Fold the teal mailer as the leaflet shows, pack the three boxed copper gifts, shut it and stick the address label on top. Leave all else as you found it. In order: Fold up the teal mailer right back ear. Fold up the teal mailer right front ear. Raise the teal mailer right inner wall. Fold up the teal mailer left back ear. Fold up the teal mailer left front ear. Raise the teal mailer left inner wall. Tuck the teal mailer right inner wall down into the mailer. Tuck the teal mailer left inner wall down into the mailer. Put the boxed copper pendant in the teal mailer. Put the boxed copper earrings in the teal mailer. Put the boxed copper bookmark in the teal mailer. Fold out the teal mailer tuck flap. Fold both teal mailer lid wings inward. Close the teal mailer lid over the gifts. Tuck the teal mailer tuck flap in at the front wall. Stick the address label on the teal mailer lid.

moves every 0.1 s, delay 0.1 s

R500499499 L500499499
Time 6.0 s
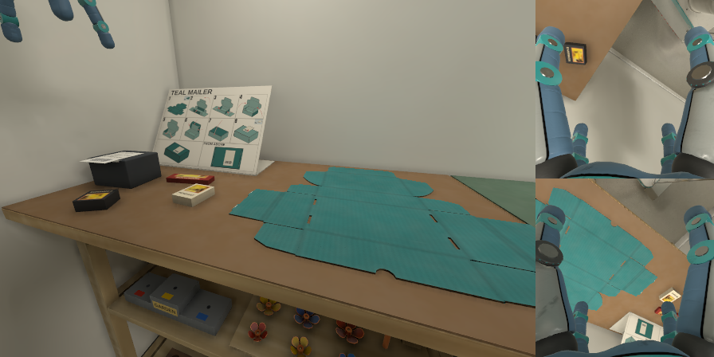C519 R531474289500600499412501548126t500427623i572500623m500572623r428500623e588433246 L434478320500600500588501452126t500573623i573500623m500427623r427500623e374438282 E528519

R500496499e501504503 L500496499e499502504
R500490499e502507508 L499490499e497502508
R499482499e501504511 L499482500e497495509
R499476499e499499510 L500475500e499484504
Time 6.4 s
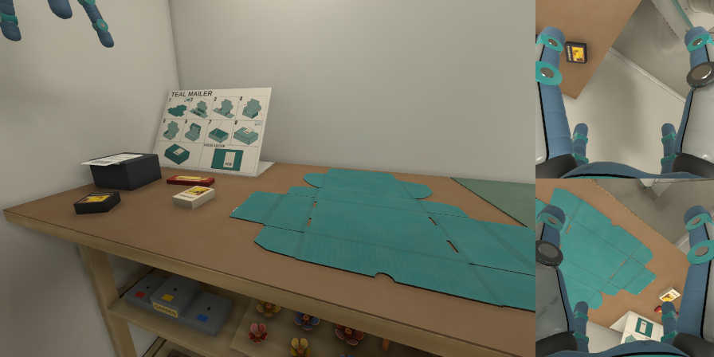C519 R531474289500600499412501548126t500427623i572500623m500572623r428500623e588439249 L434477320500600500588500452126t500573623i573500623m500427623r427500623e373443285 E528519

R500473499e497495508 L500473499e501477499
R500477499e498492506 L500477498e501477498
R500478500e498490505 L500478499e500478498
R499480500e498490505 L500479500e500479499
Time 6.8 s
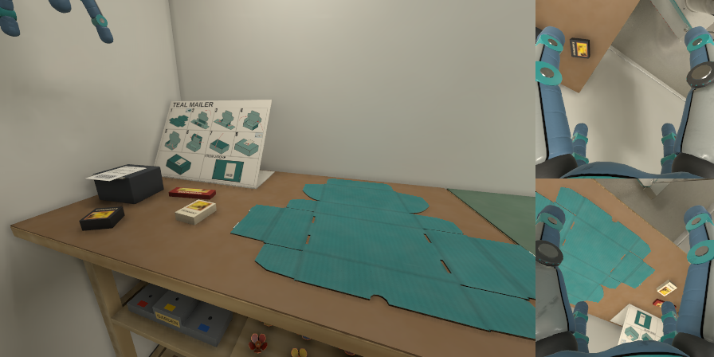C519 R531473289500600499412500548126t500427623i572500623m500572623r428500623e587445252 L434476320499600500588501452126t500573623i573500623m500427623r427500623e374442284 E528519

R499480499e498491505 L500479500e500479499
R500481499e498492505 L500482500e499481500
R500487499e499496505 L500487499e498486502
R500495500e500502504
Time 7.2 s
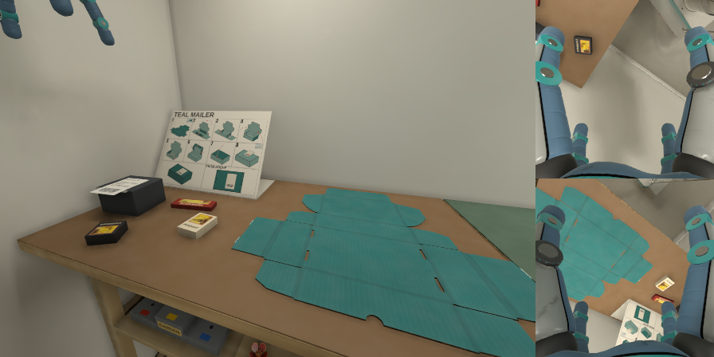C519 R531475289500600499412500548126t500427623i572500623m500572623r428500623e587450254 L434478320499600500588501452126t500573623i573500623m500427623r427500623e374442284 E528519

Re500504502 L500499500
hold
hold
hold
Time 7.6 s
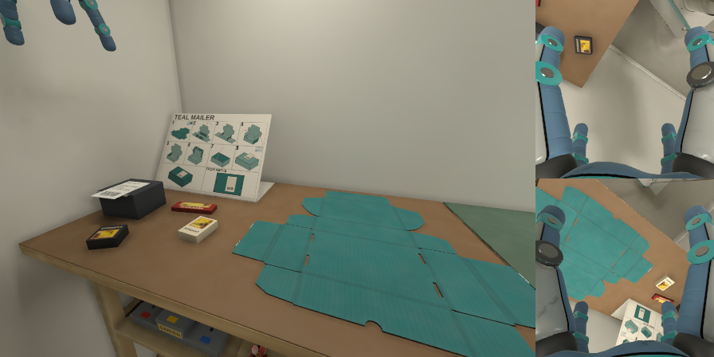C519 R531475289500600499412500548126t500427623i572500623m500572623r428500623e587451255 L434478320499600500588501452126t500573623i573500623m500427623r427500623e373441285 E528519

B500500499
B500500491
B500500478
B500500464
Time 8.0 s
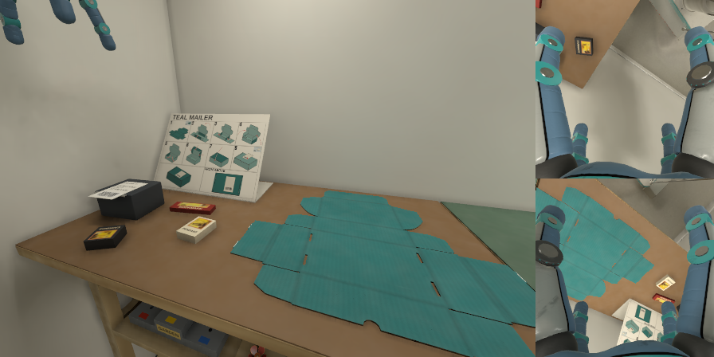C519 R531475289500600499412500548126t500427623i572500623m500572623r428500623e587451255 L434478320500600500588501452126t500573623i573500623m500427623r427500623e374441284 E528519

B500499452
R501499500 L501499501 B500498443
R501499500 L501499501 B500497434
R501499499 L501498500 B500495429
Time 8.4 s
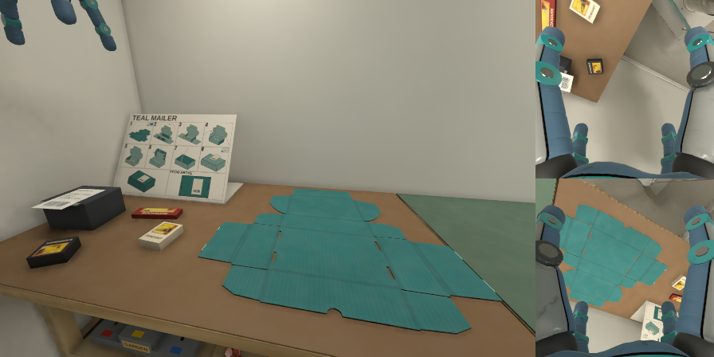C519 R531475289500600499412500548126t500427623i572500623m500572623r428500623e587451255 L435478320499600500588501452126t500573623i573500623m500427623r427500623e374441284 E528519

B500493426
L501499500 B500491426
B500489428
B501487433
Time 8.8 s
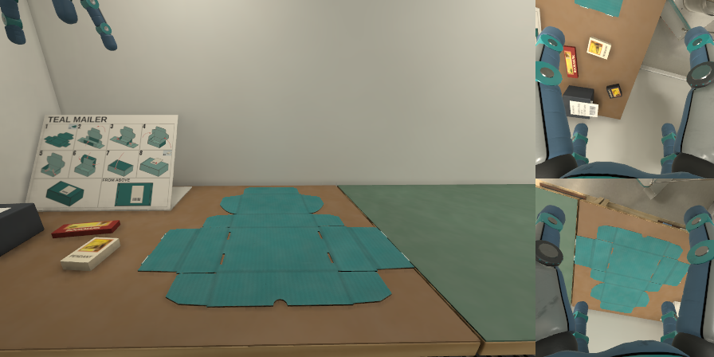C519 R531475289500600499412500548126t500427623i572500623m500572623r428500623e587451255 L435478320499600500588501452126t500573623i573500623m500427623r427500623e374440284 E528519

B501485439
B502483450
B502481460
L499499500 B502480476
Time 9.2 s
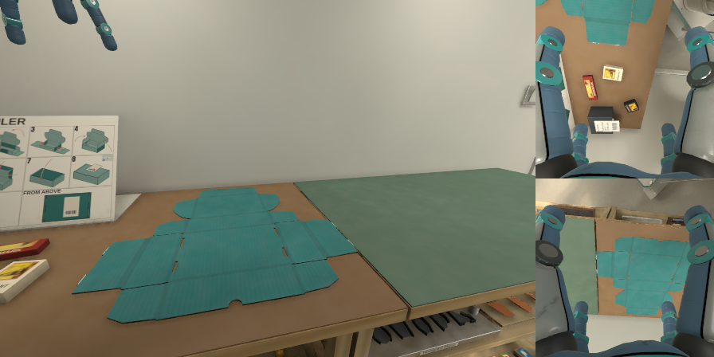C519 R531475289500600499412500548126t500427623i572500623m500572623r428500623e587451255 L435478320499600500588501452126t500573623i573500623m500427623r427500623e373440283 E528519

B502479490
L498498497 B508478498
R498498498 B520478501
B532479514
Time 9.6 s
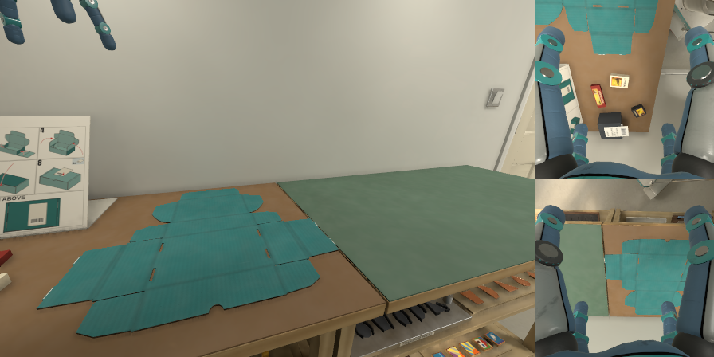C519 R531475289500600500412500548126t500427623i572500623m500572623r428500623e588451256 L435478320500600501588501452126t500573623i573500623m500427623r427500623e374441286 E528519

L502501506 B536480521
B530481522
B515481523
B504481528
